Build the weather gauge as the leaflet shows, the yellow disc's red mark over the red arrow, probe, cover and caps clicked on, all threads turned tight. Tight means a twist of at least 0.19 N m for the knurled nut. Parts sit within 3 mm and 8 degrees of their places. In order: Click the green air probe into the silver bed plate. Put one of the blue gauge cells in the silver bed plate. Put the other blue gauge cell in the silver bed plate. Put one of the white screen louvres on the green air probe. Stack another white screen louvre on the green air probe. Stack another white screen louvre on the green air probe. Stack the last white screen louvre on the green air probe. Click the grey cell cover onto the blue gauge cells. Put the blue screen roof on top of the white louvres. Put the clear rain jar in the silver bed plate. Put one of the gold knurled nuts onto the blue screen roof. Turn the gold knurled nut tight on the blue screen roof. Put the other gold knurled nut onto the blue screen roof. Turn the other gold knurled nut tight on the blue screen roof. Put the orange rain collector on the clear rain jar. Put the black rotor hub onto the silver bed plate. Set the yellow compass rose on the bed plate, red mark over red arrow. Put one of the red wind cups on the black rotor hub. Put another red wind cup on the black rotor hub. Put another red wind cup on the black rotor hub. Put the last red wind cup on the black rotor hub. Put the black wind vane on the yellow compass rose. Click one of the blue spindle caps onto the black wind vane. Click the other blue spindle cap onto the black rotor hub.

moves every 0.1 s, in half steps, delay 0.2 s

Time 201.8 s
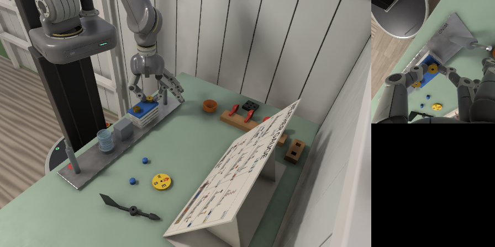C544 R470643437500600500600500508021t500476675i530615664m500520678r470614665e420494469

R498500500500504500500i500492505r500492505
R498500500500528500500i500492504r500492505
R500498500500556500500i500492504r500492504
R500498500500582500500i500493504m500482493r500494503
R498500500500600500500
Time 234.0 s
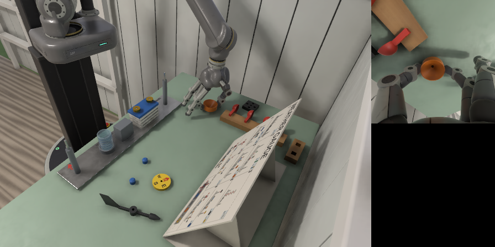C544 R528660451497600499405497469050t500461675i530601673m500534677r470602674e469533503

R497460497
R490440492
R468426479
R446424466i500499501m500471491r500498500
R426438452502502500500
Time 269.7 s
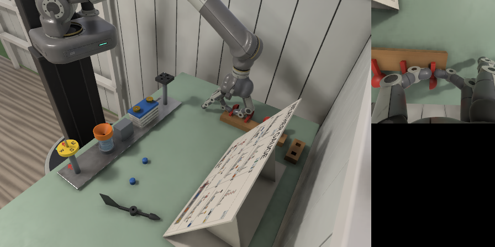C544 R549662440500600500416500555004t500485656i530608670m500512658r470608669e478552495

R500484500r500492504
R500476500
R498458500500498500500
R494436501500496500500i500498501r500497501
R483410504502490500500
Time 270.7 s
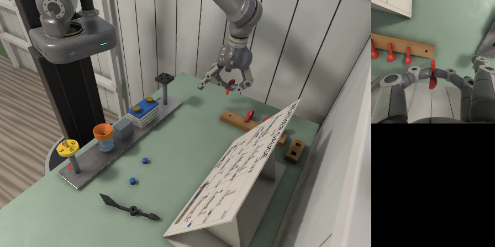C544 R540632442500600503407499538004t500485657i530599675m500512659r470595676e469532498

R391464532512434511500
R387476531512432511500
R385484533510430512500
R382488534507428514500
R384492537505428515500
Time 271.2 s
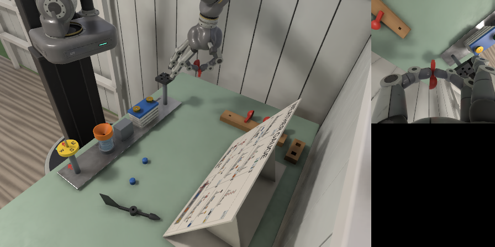C544 R510620450490599509403492477004t500485657i530599675m500512659r470595676e449509497

R387496533505432515500
R400510530503440515500
R421528524501452513500
R454538515500470508500
R480540506499488506500
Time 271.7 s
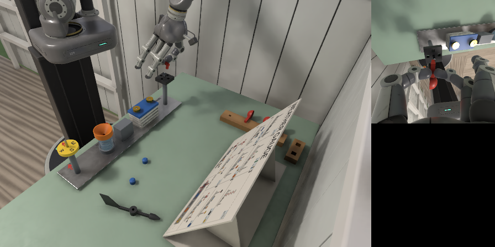C544 R480621459475597502436485424004t500485657i530599675m500512659r470595676e430495498

R494526501
hold
hold
hold
R500502500505500495500
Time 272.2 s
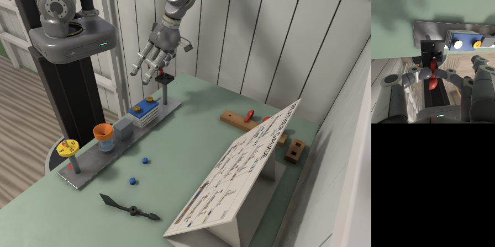C544 R476627460472596499444483419004t500485657i530599675m500512659r470595676e431496499

R500504500508502491500
R498504500
R502504500502500498500
R504506501
R502504498
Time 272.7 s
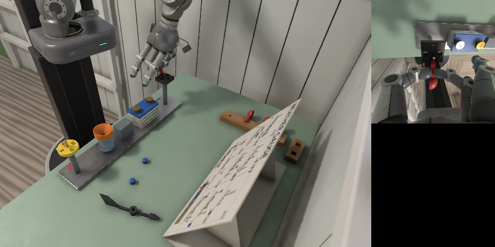C544 R476628460476597503443488419004t500485657i530599675m500512659r470595676e430495497

R502502498
R502502500500500498500
R498504500503500488500
R494504499504500482500
R494502499501500486500
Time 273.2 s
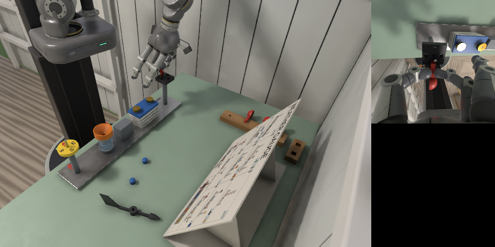C544 R477629460477597503443489419004t500485657i530599675m500512659r470595676e431496497

Rt500507497i500499500m500488493
hold
hold
Ri500497501
R500504500501500496500
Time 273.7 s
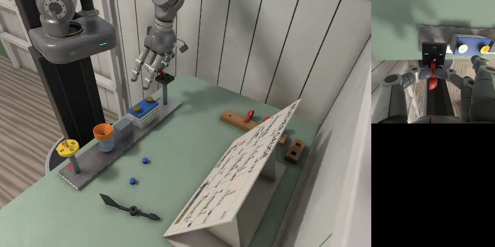C544 R476630460485599504442495419004t500485657i530597675m500512659r470595676e426493495

R500506500502500490500
R498506500503500486500
R496508499504500482500
R496510499503500486500
R498506498502500492500
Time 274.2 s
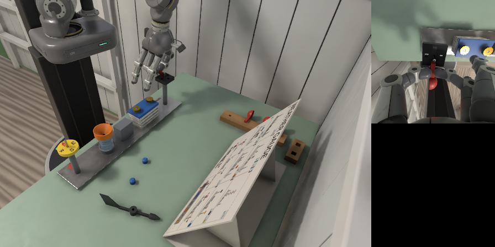C544 R476631460493600506442501419004t500485657i530595676m500512659r470595676e423492494

R500504500
hold
R500500500
hold
hold
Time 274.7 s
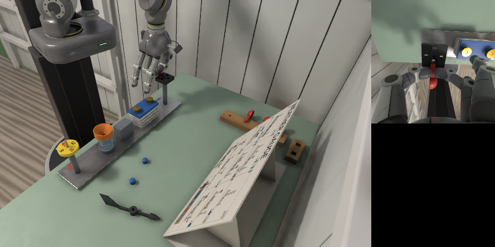C544 R476633460499600507442505419004t500485657i530595676m500512659r470595676e421491492

Rt500505498m500491496
Rt500501500m500497499
Rt500499500m500501500
Rt500498500m500502500
R500498500t500497499m500503499
R500490498t500495500i500502499m500505500r500502499
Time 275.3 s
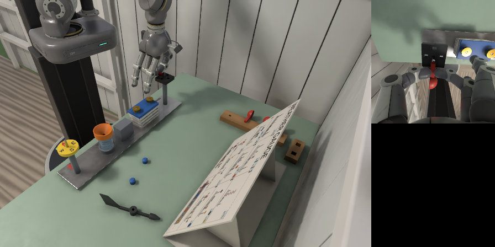C544 R476632460499600507442505419005t500484658i530595676m500513660r470595676e421491492

R505468497500502500500t500494500i500515492m500506500r500515492
R515450495500508500500t500496501i500520489r500517491
R546452483500524500500i500520488r500516490
R582468472498540500500i500516489m500501501r500515489e548518514
R601492466498550502500i500510492r500513490e582536519
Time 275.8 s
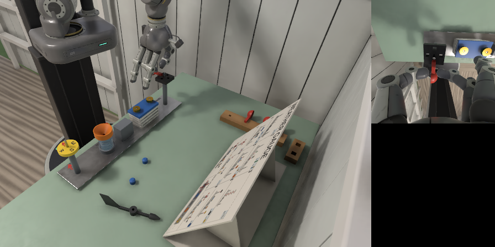C544 R477626460499600507440505420017t500478657i530607670m500519659r470606671e416489492

R608510466498554502500i500507494r500509494e597548517
R606520463498554500500r500505496e598556513
R606522463498554500500i500502498r500502498
R608524464496554499500
R608524464497552497500r500502499
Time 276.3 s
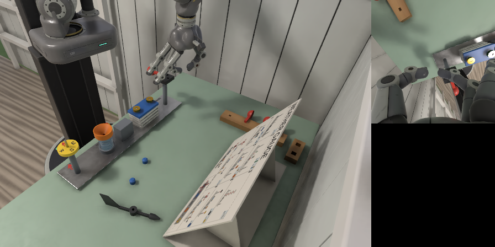C544 R504624451501600505410503456019t500477658i530623658m500520660r470623658e437500496

R606524463497552497500
R606524461498554500500
R608526464498554500500
R604530463498552500500
R593534467498546498500
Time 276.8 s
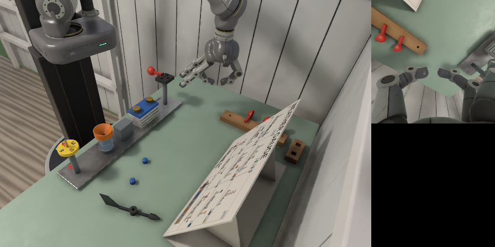C544 R534630441501600502400501507019t500477658i530624657m500520660r470625657e462522496

R582538470498540498500
R569546476498534498500
R554558479498526498500
R534560485498516498500
R516552493498508498500
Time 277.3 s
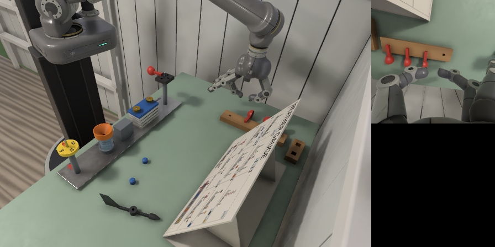C544 R558640433499600501412499547019t500477658i530624657m500520660r470625657e477551484

R505532497
R500514498
hold
hold
R500498500
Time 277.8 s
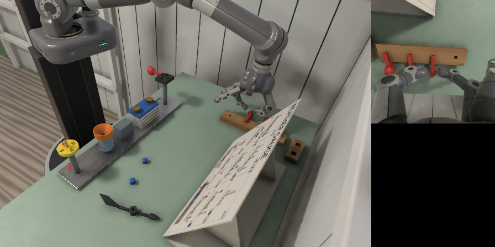C544 R563651431500600500416500554019t500477658i530624657m500520660r470625657e480562480

hold
hold
R500498500
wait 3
R498510500
R498522498
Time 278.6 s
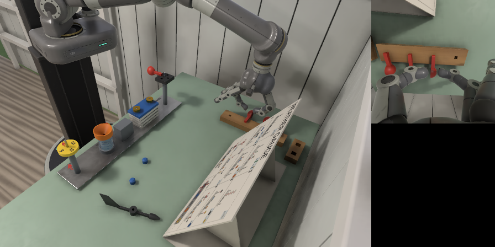C544 R563651431500600500416500554019t500477658i530624657m500520660r470625657e479562480

R498532498502500500500
R500534498
R500530500
R500522502t500504500m500496500
R498516500t500505500m500495500
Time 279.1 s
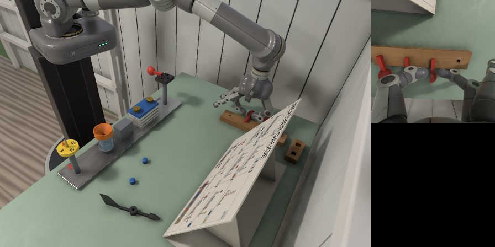C544 R563658431500600501416499554019t500477658i530624657m500520660r470625657e480565479

R500510500t500505500m500495500
R500504500t500500499m500499499
Rt500502498i500497502m500495497r500497502
Rt500505497i500493506m500490495r500493506
Rt500507497i500492506m500488494r500493506
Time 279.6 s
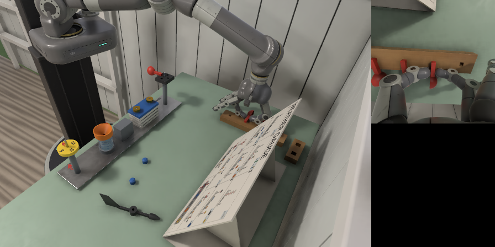C544 R563661431500600500416500554010t500482658i530624657m500515660r470625657e480567479

Ri500492506r500492506
Rt500507497i500492506m500490495r500492506
Ri500492505r500492506
Rt500507497i500492505m500489495r500492505
Ri500492505r500492505
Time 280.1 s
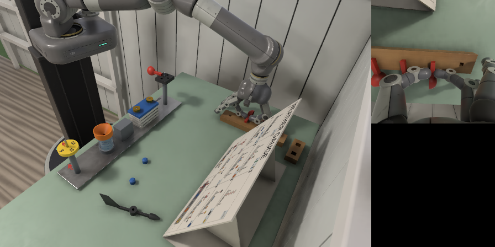C544 R563662431500600500416500554004t500484656i530614665m500511658r470615665e480567479

Rt500507497i500492505r500492505
Ri500492504m500488494r500492505
Rt500505498i500495503m500491496r500495503
Rt500502499i500499500m500497498r500501499
Rt500499500i500503499m500501500r500505497
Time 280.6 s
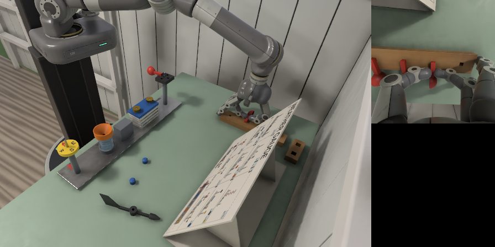C544 R563661431500600501416500554004t500484657i530604671m500511659r470603673e480567479

Rt500498500i500502499m500502500
Rt500496500m500503500
Rt500495500m500504500
Rt500494500i500509494m500506500r500510494
Rt500497500i500514491r500514490
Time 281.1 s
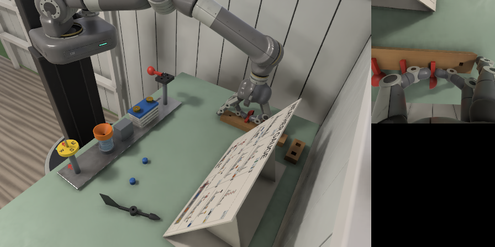C544 R563661431500600500416500554008t500482657i530605671m500514659r470605671e480567479

Rt500498501i500515489m500503501r500512491
Ri500511492r500505496
Rt500500501i500506495m500501501
R500502500i500504497r500505496
R500506500t500505500m500496500r500507494
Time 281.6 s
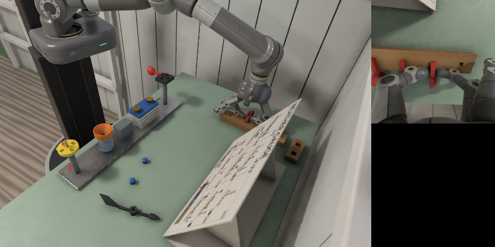C544 R563661431500600500416500554018t500478657i530620660m500519660r470616665e480567479

Rt500502500m500497499
Rt500505498i500497503m500492497r500500499
Rt500507497i500492506m500488494r500494505
Rt500507497i500491507r500493506
Rt500507498i500492506m500492497r500492506
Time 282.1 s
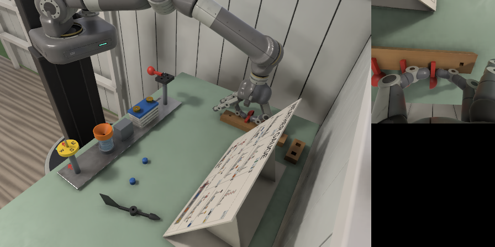C544 R563662431500600500416500554012t500480657i530624658m500516659r470623659e480568479

Ri500492506m500492497r500492506
Rt500506498i500492505r500492506
Rt500507498i500492505m500490496r500492505
Ri500492505r500493505
Ri500492505r500497502
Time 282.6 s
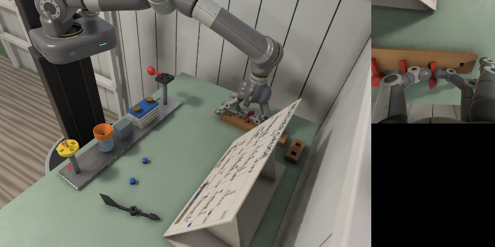C544 R563662431500600500416500554004t500484656i530611668m500512658r470612667e480568479

R498502500i500492505r500497502
R498498500i500493504m500489494r500501499
R500494500
R500486500
R500476500
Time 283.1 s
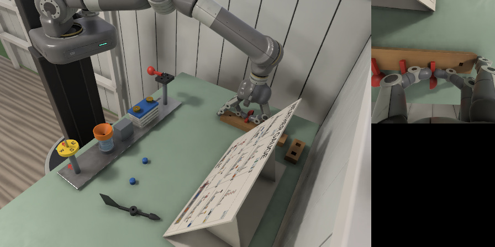C544 R563662431500600501416499554004t500484657i530603672m500511658r470603674e480567479

R496456501500494500500t500509496m500489495
R489440502500482500500
R476438505502456500500
R463450509504432501500i500498500m500488493
R459464510505424503500
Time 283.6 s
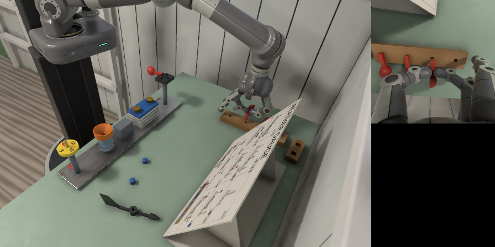C544 R562652431500600500413500549003t500485658i530598675m500511659r470603674e479560481

R457474511505422505500
R457480511503420505500i500498501m500487492
R457480511503420505500
R457480511503420505500
R457482509501422506500
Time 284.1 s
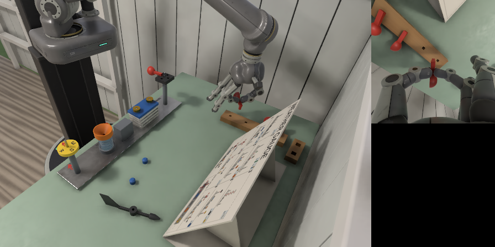C544 R551643434497600503402498479002t500485658i530596675m500511660r470603674e474543483

R457482511501422506500
R458482514501420506500
R457482511499422506500
R456482513499422506500
R456480513499422506500
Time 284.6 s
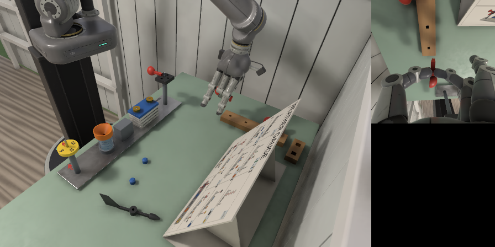C544 R539637437491600499446495416002t500485658i530595676m500511660r470603674e466529484

R456480513497422505500
R456482513495422505500
R456482513495422505500
R456482513495420503500
R455482511495422503500
